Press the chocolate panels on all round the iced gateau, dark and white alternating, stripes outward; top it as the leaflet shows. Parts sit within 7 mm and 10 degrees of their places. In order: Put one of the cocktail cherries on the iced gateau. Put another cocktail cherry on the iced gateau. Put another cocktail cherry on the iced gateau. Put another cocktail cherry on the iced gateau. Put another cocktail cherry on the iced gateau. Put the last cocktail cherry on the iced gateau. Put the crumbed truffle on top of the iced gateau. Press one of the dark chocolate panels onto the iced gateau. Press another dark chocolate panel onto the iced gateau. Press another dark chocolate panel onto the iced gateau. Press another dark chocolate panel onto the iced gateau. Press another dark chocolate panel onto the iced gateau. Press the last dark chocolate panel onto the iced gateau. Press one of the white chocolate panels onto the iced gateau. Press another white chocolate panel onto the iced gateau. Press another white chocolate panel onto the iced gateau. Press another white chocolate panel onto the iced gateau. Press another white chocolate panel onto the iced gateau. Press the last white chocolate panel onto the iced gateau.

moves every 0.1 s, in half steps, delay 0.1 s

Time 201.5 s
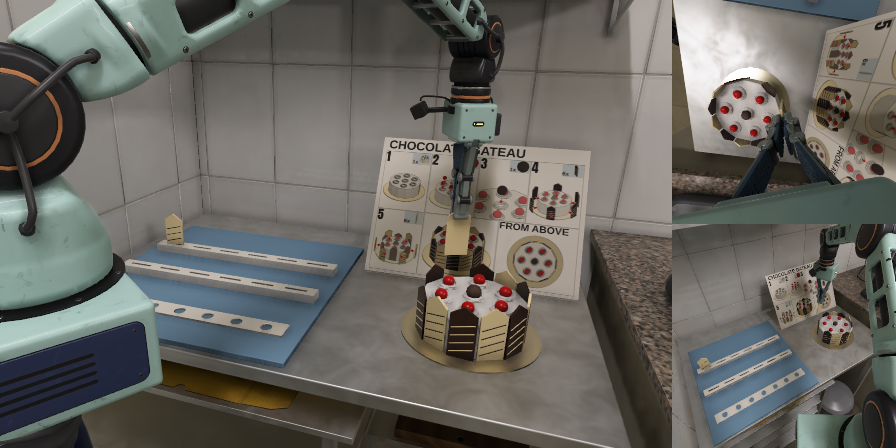C519 R555567456500600499491501600003e498472395

R500500500
R502516498498500500500
R501546496498498500500
R500572498
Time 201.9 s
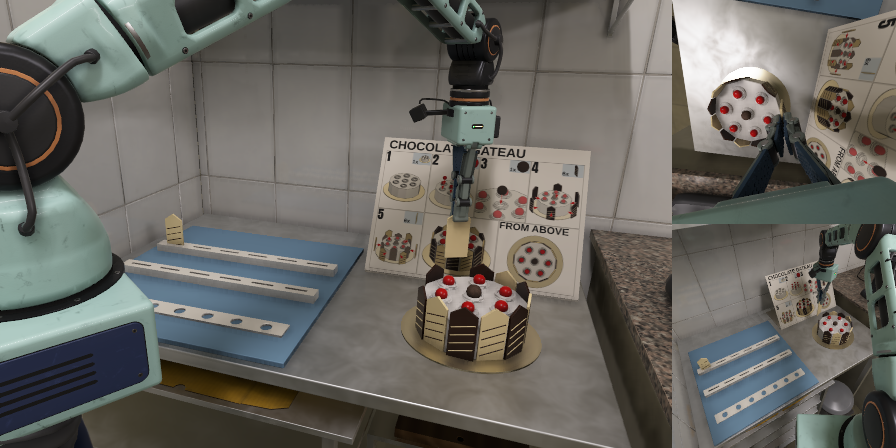C519 R556569456501600498491502600003e498472396

R503582497
R501580494500500500500
R501566494
R501542496
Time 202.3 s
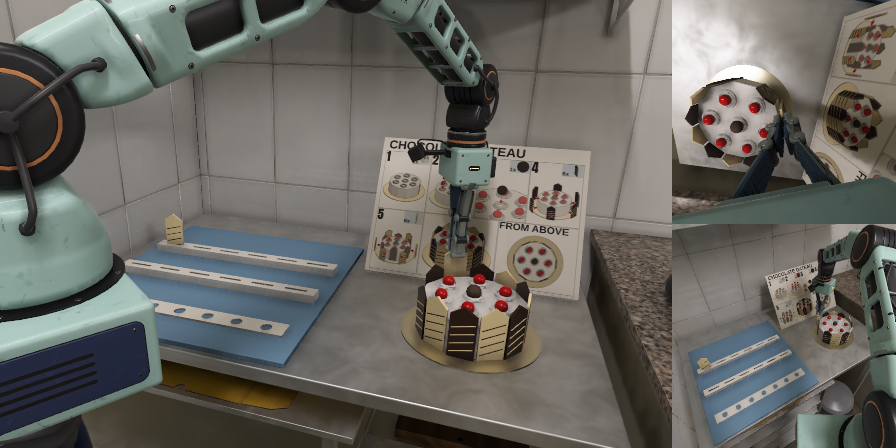C519 R556586455500600498490502599003e501480398

R499522494
R501508494
R502500492
R500500492
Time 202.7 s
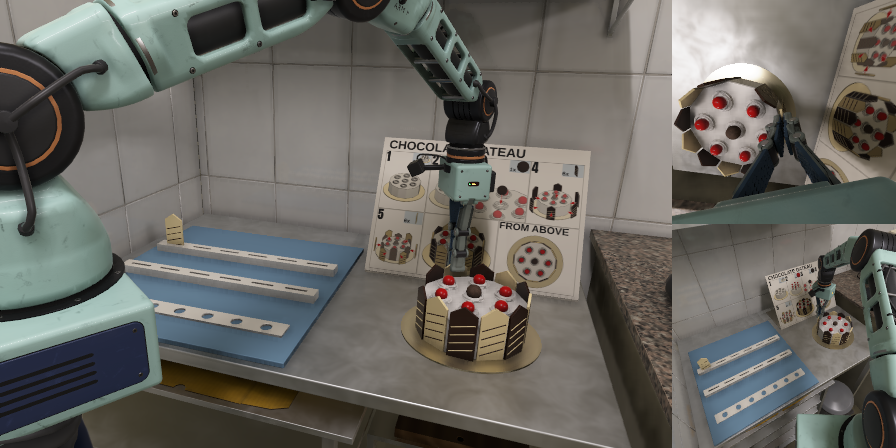C519 R556591454501600498490502599003e502482398

R499500494
R501498496
R501498496
hold
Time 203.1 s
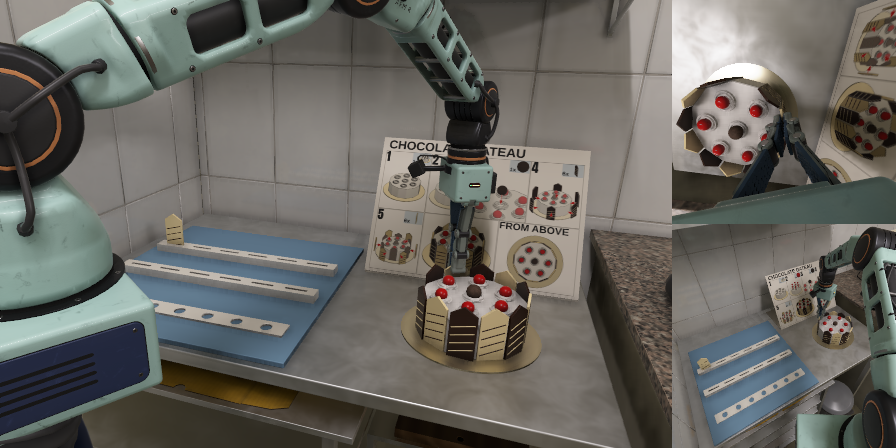C519 R556591453500600498490502599003e502481397

hold
R500498498498500500510
R500498498498500500506
hold
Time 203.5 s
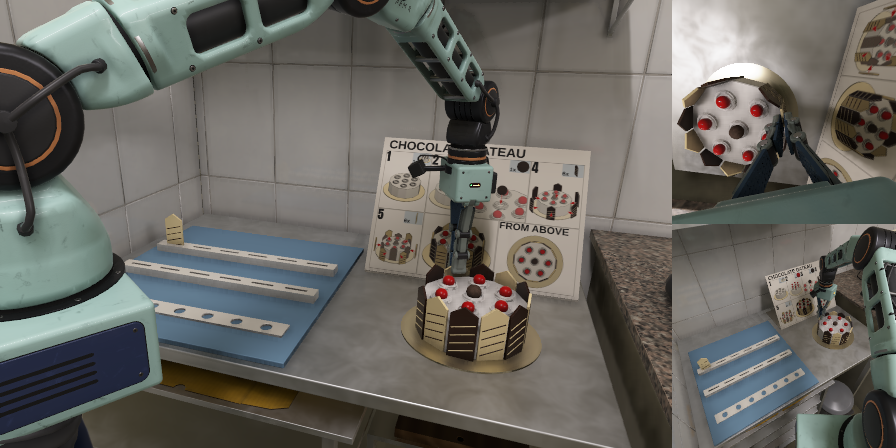C519 R556591452501600498490502599010e502481397

hold
hold
hold
R497470503
R488442508
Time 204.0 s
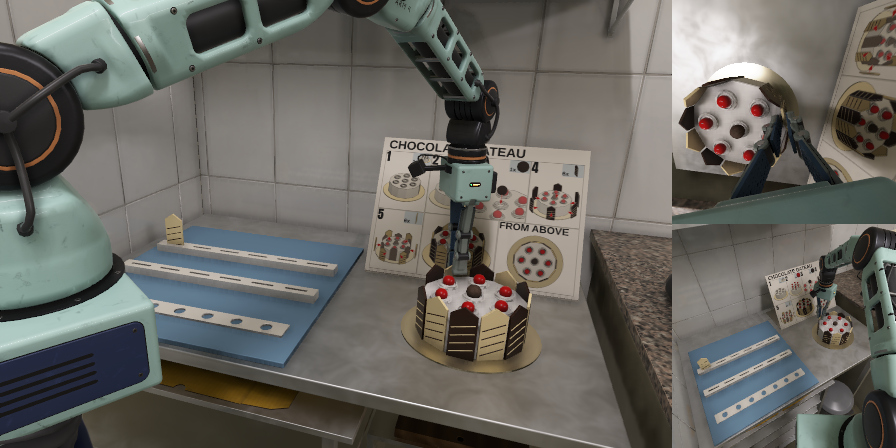C519 R556591452501600498490503599012e502481397

R450442522502504500500
R409464536502508500500
R388480546500508500500
R386490545500508500500
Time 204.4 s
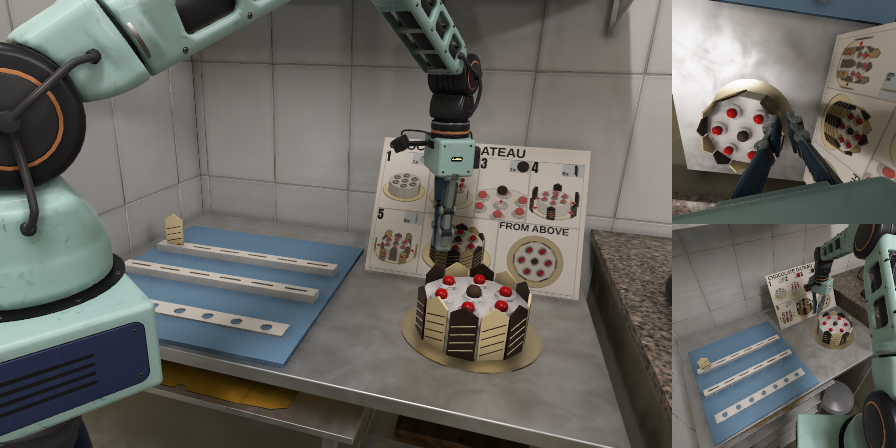C519 R545580457501600499493501600012e496470397

R386496545500510502500
R384496545500510502500
R382496546500510502500e440476530
R384496545500510502500
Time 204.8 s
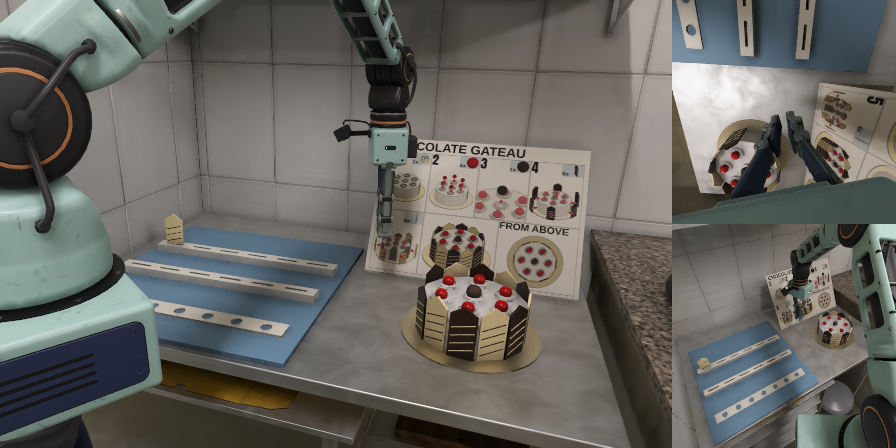C519 R521579467501600499500501600012e484463402

R386498545502510500500
R386498545502508500500
R382496546500508502500
R382496546500510502500
